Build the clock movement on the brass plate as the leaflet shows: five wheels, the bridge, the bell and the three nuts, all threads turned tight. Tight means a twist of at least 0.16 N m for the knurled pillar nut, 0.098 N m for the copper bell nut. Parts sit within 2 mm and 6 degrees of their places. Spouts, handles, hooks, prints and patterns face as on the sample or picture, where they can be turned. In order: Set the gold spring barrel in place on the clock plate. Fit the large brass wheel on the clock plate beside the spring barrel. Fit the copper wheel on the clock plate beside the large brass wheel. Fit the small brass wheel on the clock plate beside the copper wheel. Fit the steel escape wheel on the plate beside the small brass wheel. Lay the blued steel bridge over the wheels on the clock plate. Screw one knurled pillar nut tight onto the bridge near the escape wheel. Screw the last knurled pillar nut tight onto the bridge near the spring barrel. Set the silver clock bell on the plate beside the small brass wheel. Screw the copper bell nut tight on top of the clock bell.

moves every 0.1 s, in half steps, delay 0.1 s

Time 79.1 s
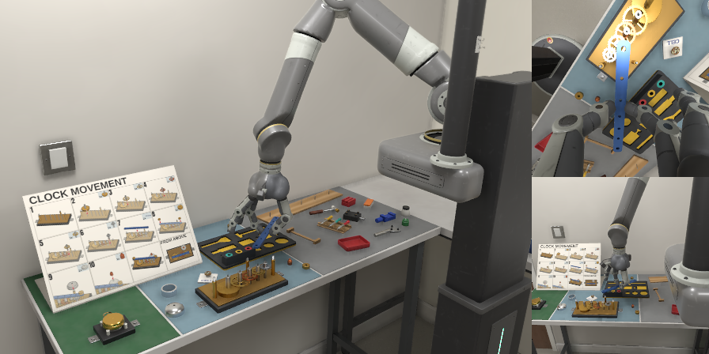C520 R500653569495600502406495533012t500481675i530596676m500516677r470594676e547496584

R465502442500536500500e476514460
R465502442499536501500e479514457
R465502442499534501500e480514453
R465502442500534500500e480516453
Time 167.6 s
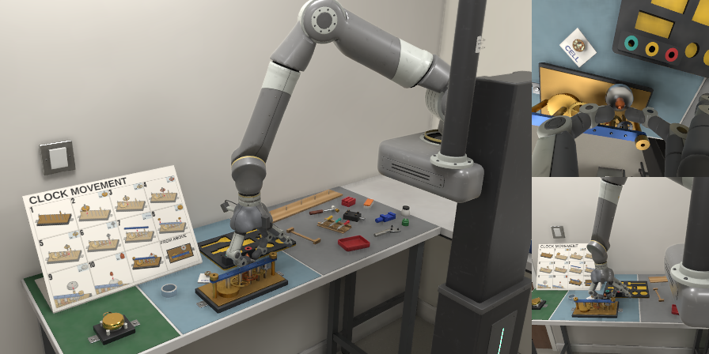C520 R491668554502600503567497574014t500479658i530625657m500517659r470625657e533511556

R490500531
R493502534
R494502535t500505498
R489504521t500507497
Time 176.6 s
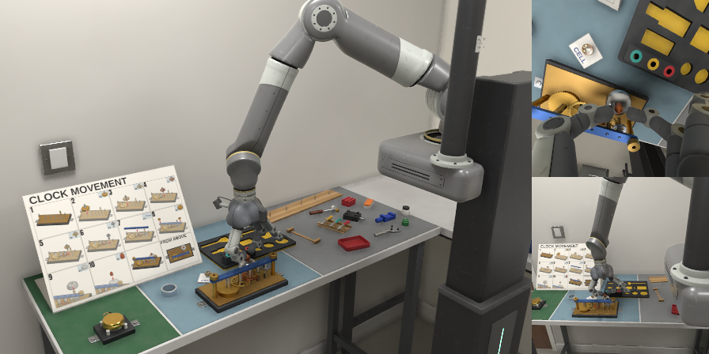C520 R488666556503600504555495583018t500478658i530620661m500519660r470619662e533510559

R500500500496464501500i500505496r500509492
R501500501494472503500r500509492
R500498500493474501500i500501499r500505496
R501500501494486500500i500501499
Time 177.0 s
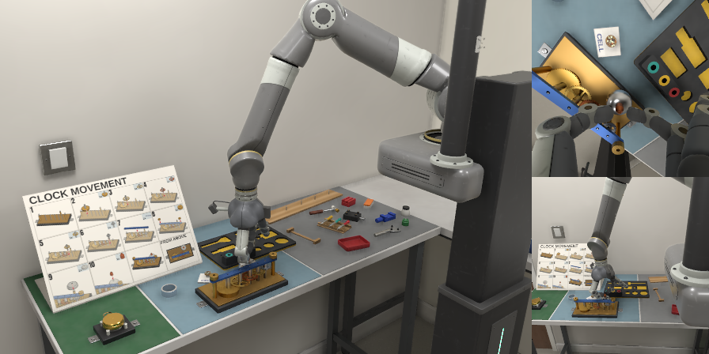C520 R488666556500600502515498599018t500478658i530624657m500519660r470623658e534510565

R500500500
R500500500500500500500
Rt500504500i500501499m500496500
Rt500505500m500495500
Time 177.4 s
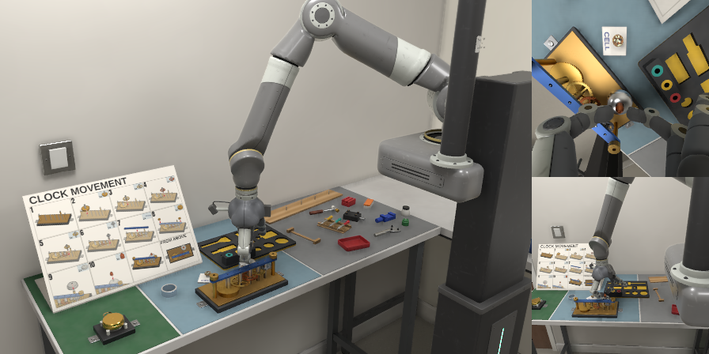C520 R488666556500600500509500600018t500478658i530623658m500519660r470625657e534510568

hold
Rt500504500m500495500
Rt500503500i500502498m500495500
Rt500503500m500495500
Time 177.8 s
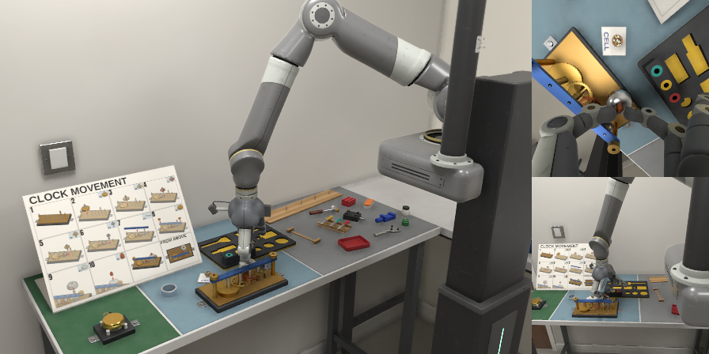C520 R488666556500600500509500600009t500482658i530623659m500515660r470625657e534510568

Rt500504500m500495500
Rt500499500m500499500
R500502500t500502498i500501499m500495497r500497502
R500512500t500504498m500494497r500496503
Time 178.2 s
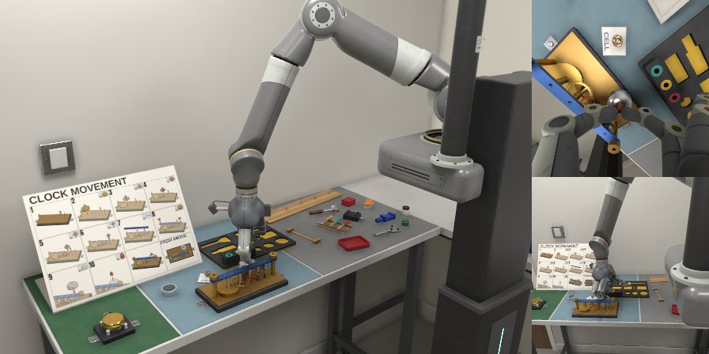C520 R488665556500600500509500600004t500484659i530622659m500511661r470625657e534510568

R501524499t500504498i500499500m500494497r500495504
R501532499r500496503
R501540501500502500500r500497503
R501540501500516497500i500503498
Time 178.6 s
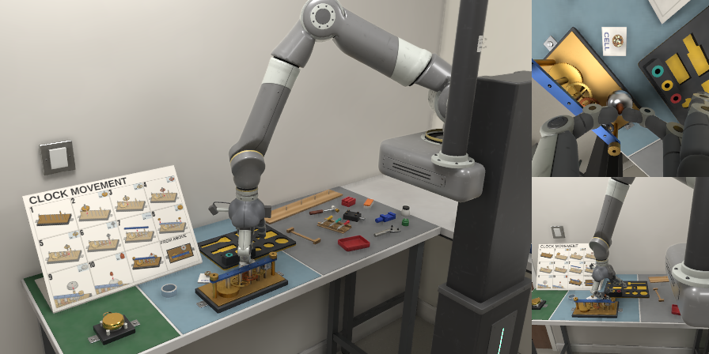C520 R488666556499600500509500600006t500484656i530618663m500513658r470620661e533511568

R501538501500532497500
R503536500500546497500
R503534500501554499500
R501532501501558499500
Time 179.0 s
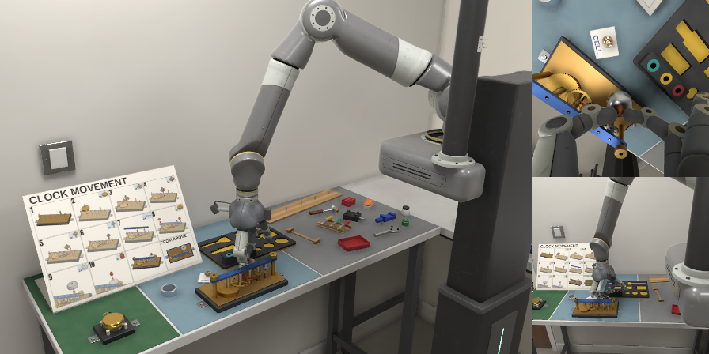C520 R488667556499600500530501595006t500484654i530620662m500513656r470618662e533511566

R501532501500558497500t500504502i500499500m500491501r500498501
R501532501500550497500
R501532501500542500500t500505501i500497502m500490500r500497502
R501532501500526500500i500495504m500489500r500497502
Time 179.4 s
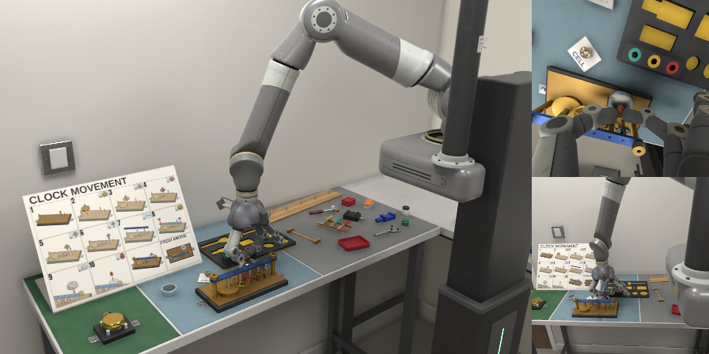C520 R488667556500600500565500576005t500484654i530619662m500512656r470616664e533511560

hold
Rt500506501i500495504m500488499r500497502
hold
R501532501500504497500t500507500i500497502m500487498r500498502
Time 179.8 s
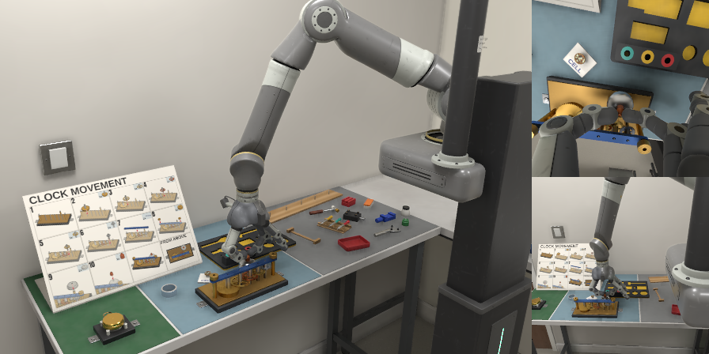C520 R488667556499600500573501569005t500484654i530614665m500512656r470614665e533511559

R501534501500512497500e487524501
R501536501501522499500t500508500i500498501m500485497r500497502e486526497
R501538501501526499500e486526491
R503538500500528497500i500498501m500484496e488526487
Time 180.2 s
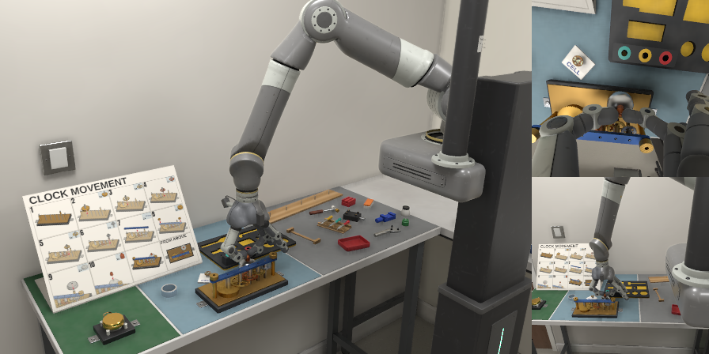C520 R488667556499600500578501563004t500485654i530611667m500513656r470612667e533511559

R503538500500544497500t500508499i500498501m500483496r500498501
R503538500500560497500
R503538500500562497500t500509499i500498502m500482495r500498501e487528457
R503538500501552499500e488528451
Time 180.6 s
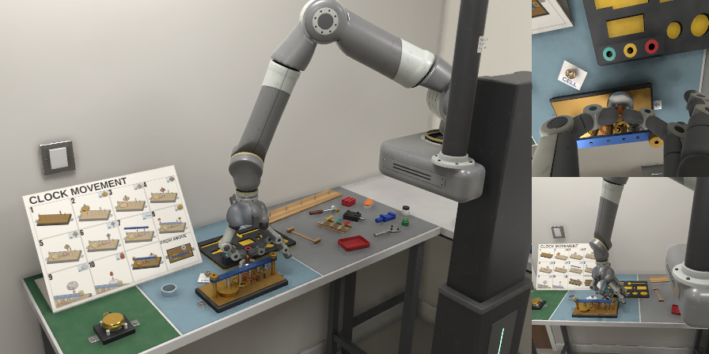C520 R488668556499600500593501536003t500485653i530609669m500512655r470609669e533511556

R501538499501532499500t500506501m500486498e488528467
Rt500503503i500500499m500490501r500501500e486528485
R501536499t500501504i500503498m500493503r500504498
Ri500506496r500506496
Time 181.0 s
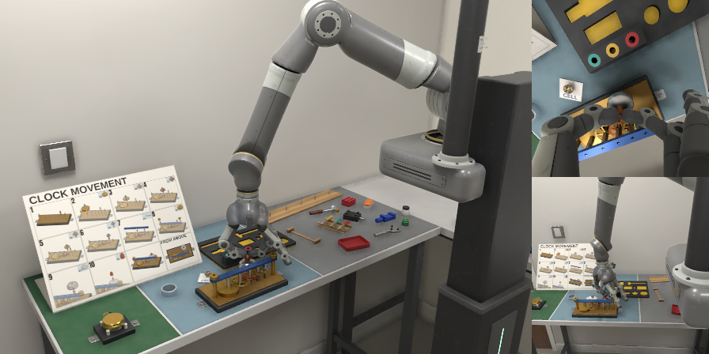C520 R488668556499600500599501513003t500486653i530608670m500512655r470608669e533511550

R501534499t500501503i500505497m500495503r500504497
R500518500t500500501i500498501m500498501r500499500e495514488
R500504500t500499500i500495503m500500501r500496503e501504480
R500502500t500498500m500502500e501502483
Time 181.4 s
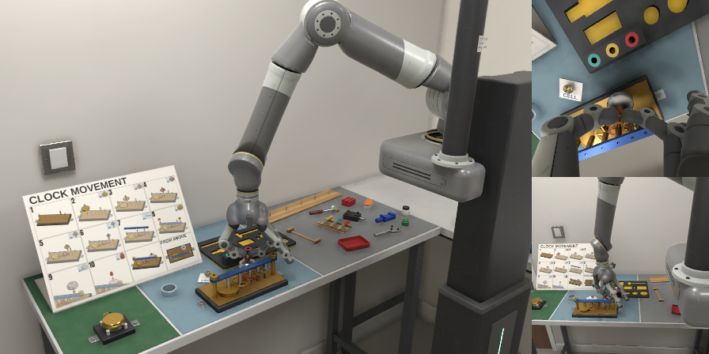C520 R488668556499600500599501513002t500486653i530612667m500512655r470612666e533511549

Rt500496500m500504500e499502493
Rt500494501m500505500
Rt500483503i500508495m500518503r500507495
Rt500479504i500512491m500523505r500512491
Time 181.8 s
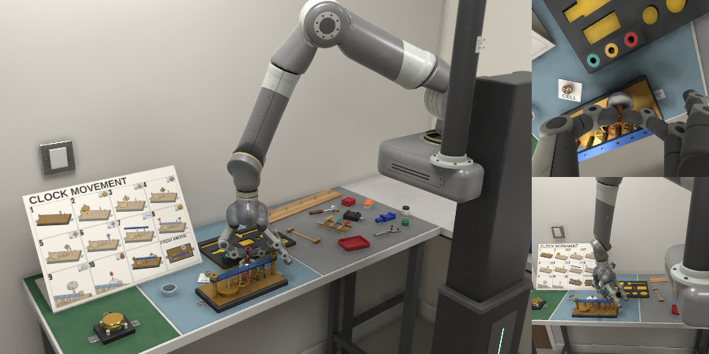C520 R488668556500600500599500512003t500485652i530608670m500512654r470609669e533511547

R497498500t500477505i500513490m500527507r500513490
Rt500485505i500510492m500527507r500510492
Rt500496503m500526507
Rt500502502i500504497m500526507r500503497
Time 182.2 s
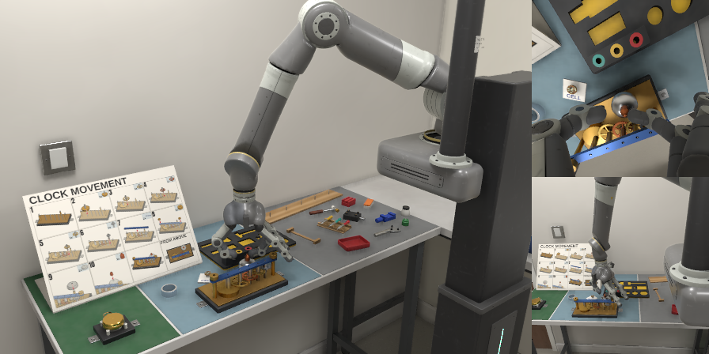C520 R486667556499600500599501512031t500467656i530619661m500521655r470620661e533511547

Rm500506502
Rt500502500m500491499r500501499
Rt500501500m500487498
R500496500
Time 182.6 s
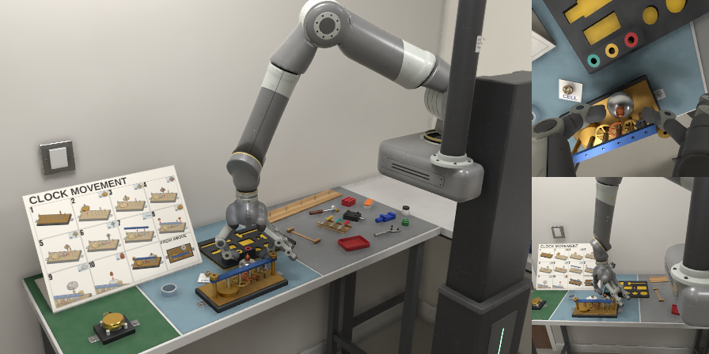C520 R488668556500600500599500512051t500466658i530625657m500541662r470624657e533511547

R501484501m500495499
R501468501t500495504m500507508
R500448500t500490513m500513516
R501434499t500487516
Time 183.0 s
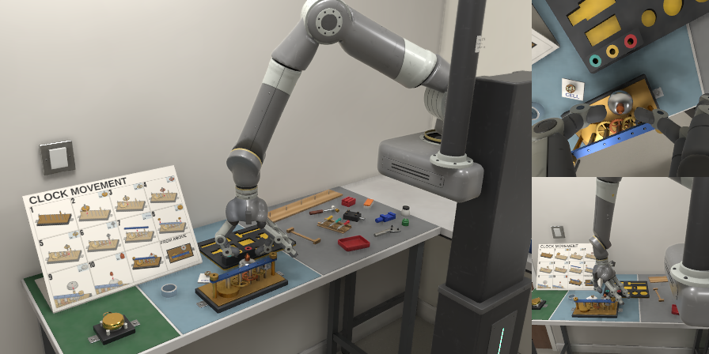C520 R488664556500600500599500512043t500466658i530625657m500533662r470624657e535508547

R508438500500500503500m500507509
R515448502500500508500
R528454501498500518500t500497502m500500501
R538456500499500528500t500500499
